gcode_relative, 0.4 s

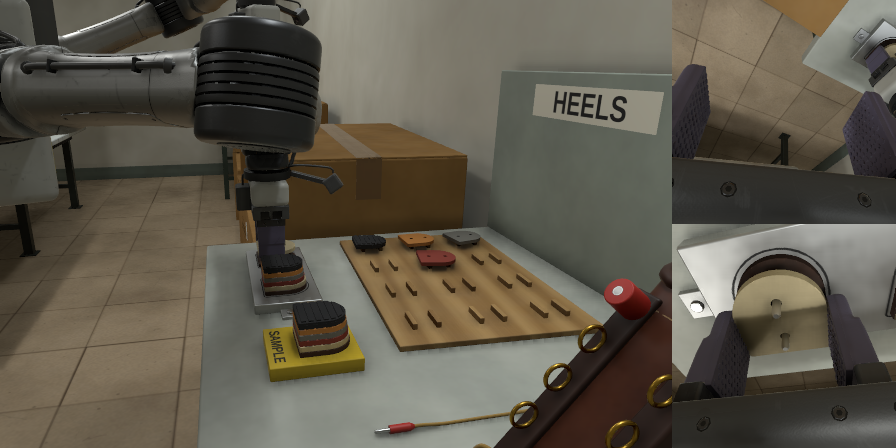R 362 -264 824, 0 0 -100, -32 -95 0, 54. L 447 -41 1083, 0 0 -100, 0 -100 0, 94. Base. Camera 63 -974 1091, 49 82 -30, 86 -51 0

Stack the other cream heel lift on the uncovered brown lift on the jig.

T1 G91 G1 X-0.1 Y-0.1 Z-9.6 A0.0 B0.0 C0.0 S44.8
